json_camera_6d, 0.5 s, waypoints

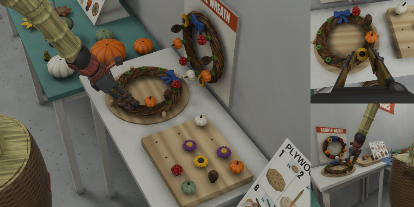R -93 -17 1630, 54 47 70, 34 64 -69, 45. Base. Camera 1151, -3 -72 -69
{"arm": {"position": [-0.093, -0.017, 1.630], "rotation": [0.769, -0.610, -0.189, 0.337, 0.639, -0.691], "gripper": 0.045}, "base": [0.000, 0.000, 0.000]}

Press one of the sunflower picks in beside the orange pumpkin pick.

{"arm": {"position": [-0.094, -0.021, 1.625], "rotation": [0.773, -0.607, -0.183, 0.337, 0.638, -0.692], "gripper": 0.036}, "base": [0.000, 0.000, 0.000]}
